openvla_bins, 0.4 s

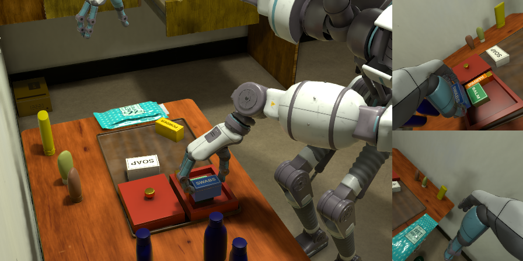R -293 -335 1720, 0 83 56, -80 34 -50, 119, tips 21 -14 152, 30 130 154, 6 130 155. L 24 126 1358, 0 83 56, 93 -20 30, 67, tips 21 -15 153, 29 -102 155, 5 -103 154. Base. Camera 972, 0 -83 -56

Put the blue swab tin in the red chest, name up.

128 128 128 128 128 128 255 128 128 128 128 128 128 128 128 128 128 136 135 128 129 128 111 128 128 128 128 128 128 128 128 128 128 128 128
